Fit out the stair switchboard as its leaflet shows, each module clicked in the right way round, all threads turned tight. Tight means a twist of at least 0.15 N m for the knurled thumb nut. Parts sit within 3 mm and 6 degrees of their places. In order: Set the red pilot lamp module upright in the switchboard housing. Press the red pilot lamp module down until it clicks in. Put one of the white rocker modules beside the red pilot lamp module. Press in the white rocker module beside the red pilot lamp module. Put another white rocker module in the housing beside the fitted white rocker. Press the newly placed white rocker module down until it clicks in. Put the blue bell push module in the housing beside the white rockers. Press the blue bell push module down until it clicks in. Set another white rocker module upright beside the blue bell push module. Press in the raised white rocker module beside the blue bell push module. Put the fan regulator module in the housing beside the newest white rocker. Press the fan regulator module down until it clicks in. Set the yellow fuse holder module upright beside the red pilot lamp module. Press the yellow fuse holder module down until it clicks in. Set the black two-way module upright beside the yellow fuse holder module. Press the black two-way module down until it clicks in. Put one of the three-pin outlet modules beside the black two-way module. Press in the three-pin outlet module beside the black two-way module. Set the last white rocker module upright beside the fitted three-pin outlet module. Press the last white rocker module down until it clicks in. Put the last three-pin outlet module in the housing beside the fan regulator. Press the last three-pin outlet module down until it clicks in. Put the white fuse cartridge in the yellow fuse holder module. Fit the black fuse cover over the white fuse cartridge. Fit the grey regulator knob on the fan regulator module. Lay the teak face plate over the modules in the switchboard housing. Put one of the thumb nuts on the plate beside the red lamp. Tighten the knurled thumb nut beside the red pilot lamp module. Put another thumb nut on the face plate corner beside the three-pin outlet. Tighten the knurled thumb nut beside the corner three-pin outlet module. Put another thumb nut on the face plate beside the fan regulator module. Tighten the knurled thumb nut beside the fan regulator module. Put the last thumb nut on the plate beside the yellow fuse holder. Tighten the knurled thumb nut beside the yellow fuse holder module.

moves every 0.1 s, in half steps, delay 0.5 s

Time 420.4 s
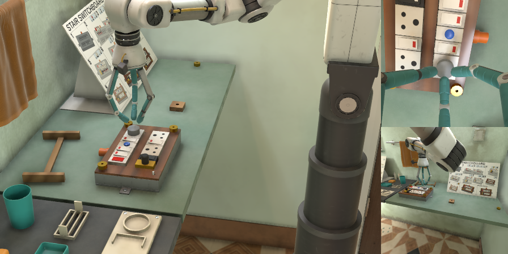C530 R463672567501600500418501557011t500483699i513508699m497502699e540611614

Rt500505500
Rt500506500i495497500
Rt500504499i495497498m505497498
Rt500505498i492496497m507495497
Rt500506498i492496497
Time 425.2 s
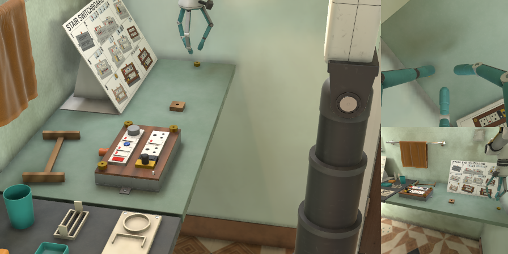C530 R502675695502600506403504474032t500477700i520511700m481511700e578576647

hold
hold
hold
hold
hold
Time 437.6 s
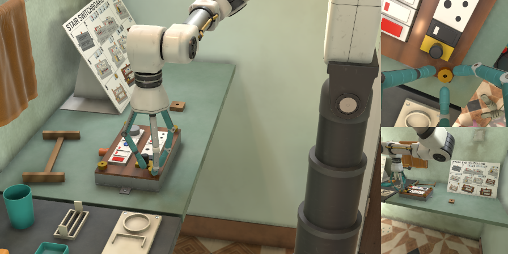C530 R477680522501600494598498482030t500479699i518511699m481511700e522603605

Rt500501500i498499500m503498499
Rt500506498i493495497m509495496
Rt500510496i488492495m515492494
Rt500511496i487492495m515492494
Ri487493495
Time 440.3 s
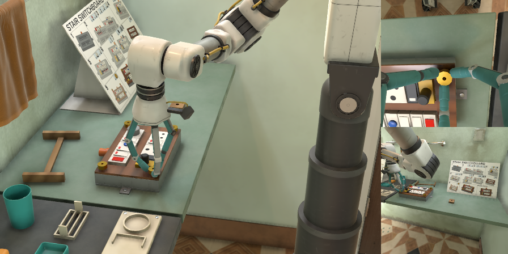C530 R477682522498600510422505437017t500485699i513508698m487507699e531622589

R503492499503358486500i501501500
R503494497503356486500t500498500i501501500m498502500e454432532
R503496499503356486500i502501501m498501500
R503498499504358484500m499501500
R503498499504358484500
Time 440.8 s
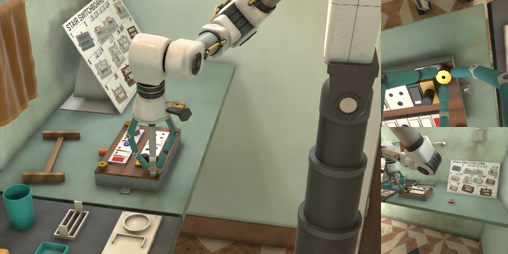C530 R477681522498600510418504444022t500482699i514509698m485508699e527617592

R501498496503356486500
R501498496503356486500
R501498498503356486500
R501500498505356487500
R501502498505356487500
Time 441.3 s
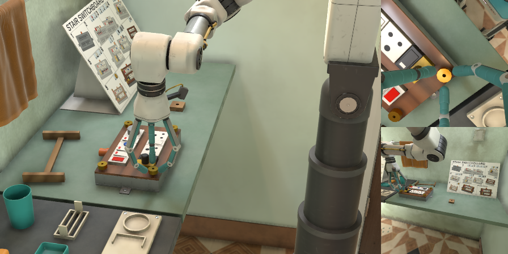C530 R477680522497600510520510402028t500479699i518510699m482510699e518604598

R503504499503356486500
R503504499504358484500
R502506501502382488500t500503500i496498500m504498500
R500506500503428493500
R500506500t500503500i496498500m504498500
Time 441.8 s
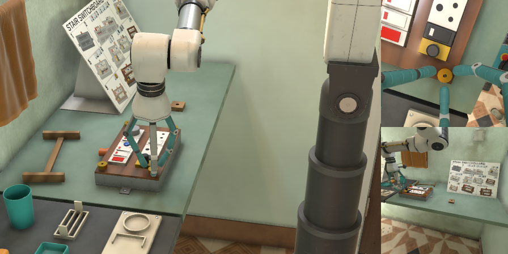C530 R477680522498600510596505471029t500479699i518510699m482510699e510591599

Rt500503500i497498500m503498500
Rt500503501m499500500
Rt500501500i497498499m503498499
Rt500506498i489494496m511493496
Rt500510496i485492494m516491494
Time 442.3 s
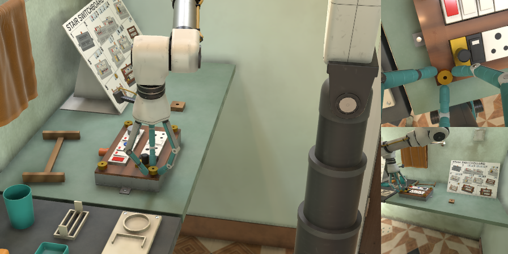C530 R477681522498600510580496559023t500482699i515509699m485509699e505582599

R501498496499508502500
R501498498498548506500
R501498498496592509500
R501498498498626512500
R501498498497640514500t500508497m513491495
R501498498497644514500
R501498498497644514500t500510497i483492494m515489494
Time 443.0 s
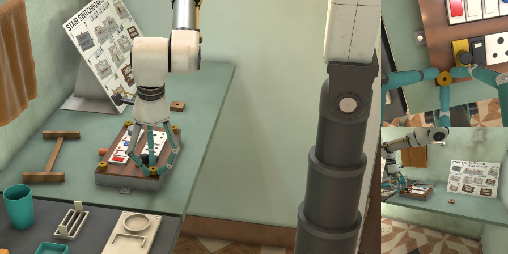C530 R477682522498599510579496561018t500485699i513507699m487508699e505582598

R501498498497644514500t500512496i481491493m517488493
R501498498499644515500t500509497i485494495m513491495e532550495
R501498498499644515500
R501498498499644515500
R501498498497644514500
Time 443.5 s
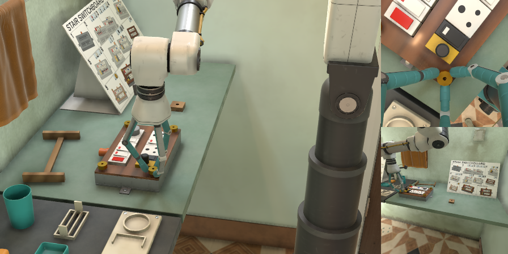C530 R477682522498600509598504481018t500485698i514507699m487508699e510592599

R501498498496644516500
R501498498498644516500
R501498498499644515500t500510497
R501498498499644515500t500509497
R501498498497636514500t500507498i489495497m510494497e542554469
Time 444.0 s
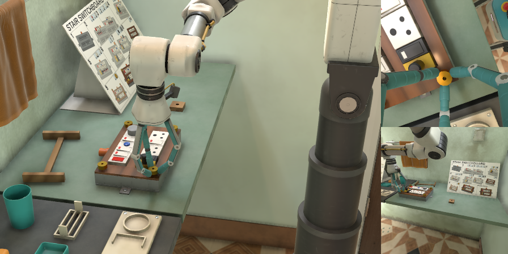C530 R478682522498600509539509409018t500485698i513507699m487508699e518603598

R501496496498596510500t500502499i496498499m503498499
R501492496500542504500t500499500i501500500m500501500
R501490496503468499500t500499500i501501500m499501499
R501488496503410493500t500499500i502501500m499501499
R503488497504374489500t500498500i502502500m498501500
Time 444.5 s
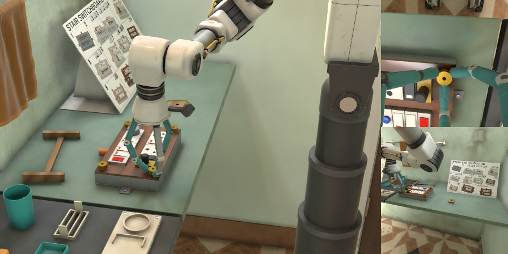C530 R478682522498600509429505429017t500485699i513507699m487508699e527617592

R503490499503360486500m498501500
R503494499504358484500i502502500m497501500
R501496498504356484500t500499500i502501500m498501500
R501498496503356486500t500498500
R501498496503356486500
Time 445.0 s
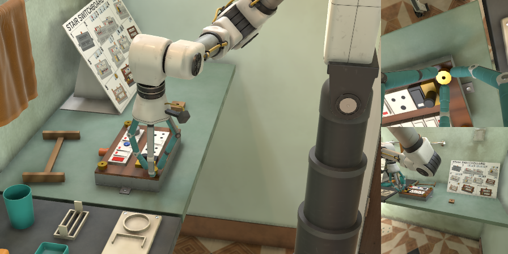C530 R477681522498600509413503451021t500482699i514508699m485509699e528619591

R503498497503358486500
R503498499503358486500
R501498498503356486500
R501498498503356486500
R501500498505356487500
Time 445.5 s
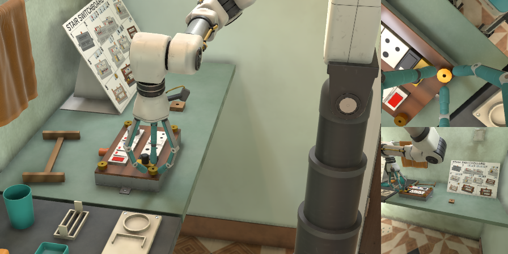C530 R477680522498600510498510400027t500480699i517510699m482510699e519606597

R503504499505356487500
R503506499505356487500
R503506499503364486500t500501500i498499500m502499500
R500506500502404490500t500503500i496498500m503498500
R500506500502450494500m503498500
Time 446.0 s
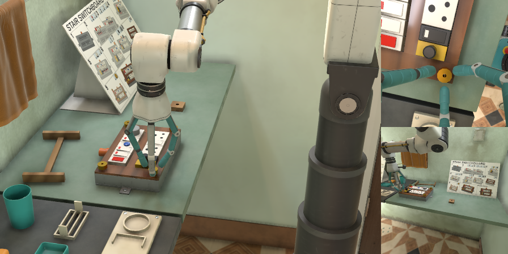C530 R477680522498600509592506461029t500479699i518510699m482510699e511593600

Rt500503500i496498500m503498500
Rt500503500i497498500m503498500
Rt500503501i501500500m500501500
Rt500499501i499499500m501500500
Rt500504498i491495497m508496497
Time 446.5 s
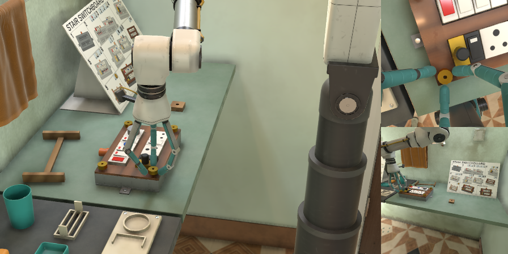C530 R478681522498600510582497557025t500480699i516509699m484509699e505583599

Rt500511496i483490494m516491494
R501498498499526502500t500515494i478487491m521488491
R501498498497572507500
R501498498496612511500m520489492
R501498498497634514500i479489491m519488492e526544506
R501496498497642514500t500513496i478490491
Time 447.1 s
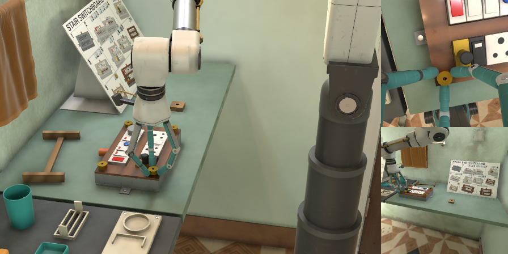C530 R478682522498599510578496562019t500484699i514508699m486508699e505582598

R501498498497644514500m518487492
R501498498497644514500
R501498498497644514500
R501498498499644515500
R501498498499644515500i478492491
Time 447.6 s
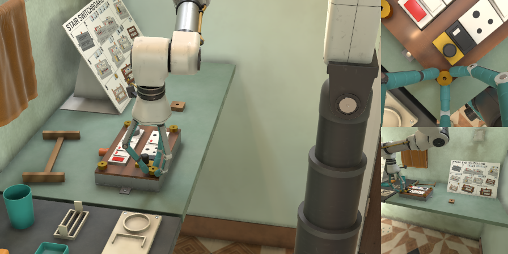C530 R478682522498600509600502503017t500485698i514506699m488508698e508588599

R501498498499644515500
R501498498496644516500
R501498498496644516500
R501498498499644515500
R501498498499644515500e543556471
